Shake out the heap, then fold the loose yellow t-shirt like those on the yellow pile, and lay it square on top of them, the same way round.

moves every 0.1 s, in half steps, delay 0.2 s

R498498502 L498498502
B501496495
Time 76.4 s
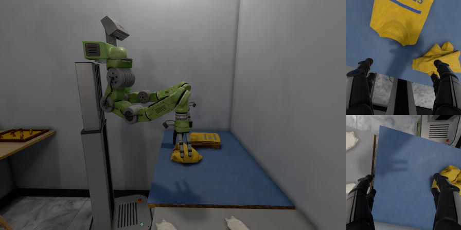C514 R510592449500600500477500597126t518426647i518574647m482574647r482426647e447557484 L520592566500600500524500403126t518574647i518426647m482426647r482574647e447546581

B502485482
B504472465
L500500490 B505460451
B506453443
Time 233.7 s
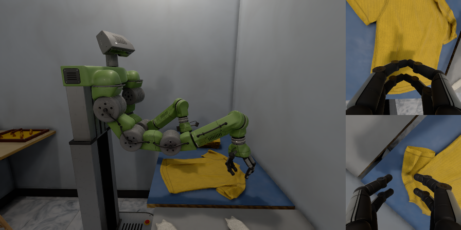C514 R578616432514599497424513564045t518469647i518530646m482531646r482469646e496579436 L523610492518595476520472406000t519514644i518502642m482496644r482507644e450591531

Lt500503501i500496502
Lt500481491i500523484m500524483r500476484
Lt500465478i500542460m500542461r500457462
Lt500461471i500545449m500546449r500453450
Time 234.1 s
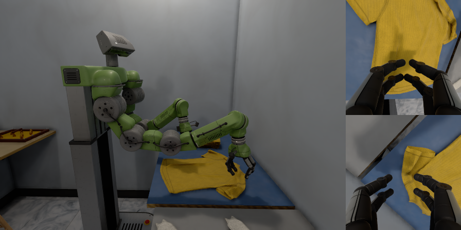C514 R578616432514599497424513564045t518469647i518530646m482531646r482469646e496579436 L523610492518595476520472406000t519515644i518500643m482496643r482507643e450591531

Lt500469479i500538462m500541460r500459461
Lt500474484i500532472m500535470r500465471
Lt500480489i500525480m500528478r500471479
Lt500486492i500518487m500521485r500479486
Lt500493496i500510494m500513492r500486492
Lt500500499i500501500m500505498r500495498
Lt500507502i500492504m500496503r500504503
Lt500507502i500491504m500496503r500505503
Li500492504
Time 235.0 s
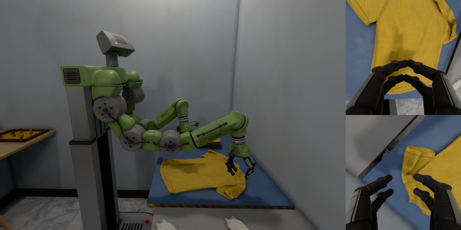C514 R578616432514599497424513564045t518469647i518530646m482531646r482469646e496579436 L523610492518595476520472406000t519515642i518503641m482496642r482507642e450591531

Lt500483492i500521486m500524485r500476485
Lt500465479i500542462m500543462r500456463
Lt500460471i500546448m500546449r500453450
Lt500468478i500537460m500542457r500457458
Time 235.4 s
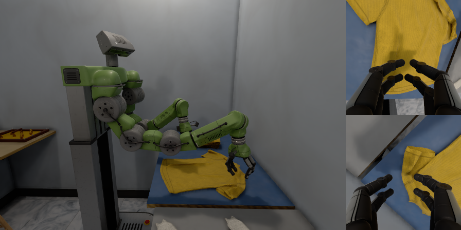C514 R578616432514599497424513564045t518469647i518530646m482531646r482469646e496579436 L523610492518595476520472406000t519514642i518503641m482496642r482507642e450591531

Lt499474483i500532470m500536467r500463468
Lt499480488i500525479m500530476r500469477
Lt499486493i500519486m500523484r500476484
Lt500493497i500511493m500515491r500484491
Lt500499500i500502499m500507497r500492497
Lt500506502i500493503m500499501r500501501
Lt500508503i500490505m500495503r500505503
Lr500504502
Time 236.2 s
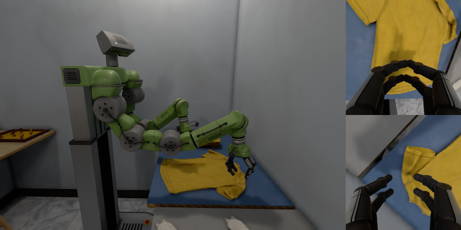C514 R578616432514599497424513564045t518469647i518530646m482531646r482469646e496579436 L523610492518595476520472406000t519514642i518502640m482496642r482507642e450591531

Lt500489495i500513492m500515491r500485491 B500500499
Lt500469482i500538469m500537469r500462470 B500500490
Lt500459470i500547447m500546448r500453450 B500500473
Lt500468477i500538460m500542456r500457458 B500500454
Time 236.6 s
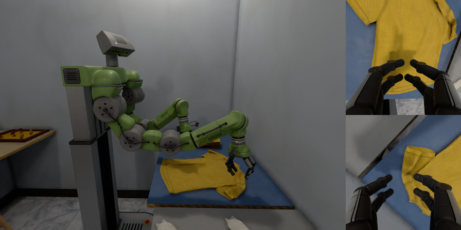C514 R578616432514599497424513564045t518469647i518530646m482531646r482469646e496579436 L523610492518595476520472406000t518515642i518501641m482496642r482507642e451591531

Lt500473483i500532470m500536467r500463468 B500500442
Lt500479488i500526479m500530476r500469477 B500500440
Lt500485492i500519486m500524484r500476484 B500500444
Lt500492496i500511493m500517491r500483491 B500500456
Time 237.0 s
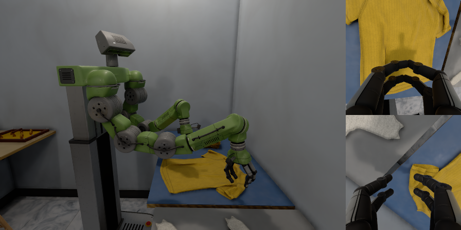C514 R569616410513599495434513574045t518469647i518530646m482531646r482469646e487579424 L522610477515595473506472404000t519513641i518504639m482497640r482506640e457591524

Lt500498499i500503498m500509496r500491496 B500500473
Lt500504502i500495503m500501501r500499501
Lt500508503i500490506m500495503r500505503
Lm500496503r500504503
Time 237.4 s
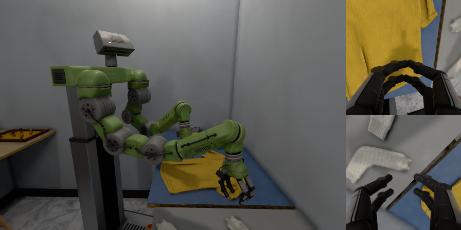C514 R559616393513599494443512581045t518469647i518530646m482531646r482469646e481579417 L520610464512595472496472404000t519514642i518503639m482496641r482507641e460591520

R498498502 Lt500489495i500514491m500517489r500483490
Lt500468482i500538467m500538468r500461469
Lt500459471i500547448m500545449r500453450
Lt500467477i500538459m500542456r500457457
